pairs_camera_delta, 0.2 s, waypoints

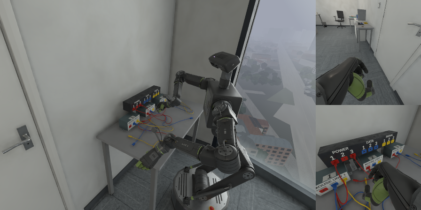R -13 52 1445, -67 71 23, -19 -46 87, 11, tips 17 29 106, 18 65 108, 7 44 74, -10 40 66, -22 39 60. L -108 317 894, -60 51 62, 49 -38 78, 12, tips 17 -28 106, 18 -66 108, 7 -44 74, -10 -41 66, -21 -39 60. Base. Camera 1609, 5 -89 -46

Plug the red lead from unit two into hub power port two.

R: position x=+0 y=+0 z=+1 rotation rx=-0.1 ry=+0.6 rz=+0.1 grip=-1 thumb thumb_x=+0 thumb_y=+0 thumb_z=+0 index index_x=+0 index_y=+0 index_z=+0 middle middle_x=+0 middle_y=+0 middle_z=+0 ring ring_x=+0 ring_y=+0 ring_z=+0 little little_x=+0 little_y=+0 little_z=-1 | L: position x=+0 y=+0 z=+0 rotation rx=-0.2 ry=-0.6 rz=-0.8 grip=+1 thumb thumb_x=+0 thumb_y=+0 thumb_z=+0 middle middle_x=+0 middle_y=+0 middle_z=+0 ring ring_x=+0 ring_y=+0 ring_z=+0 little little_x=+0 little_y=+0 little_z=+0 | base forward=+2 left=+11 turn_left=+0.7
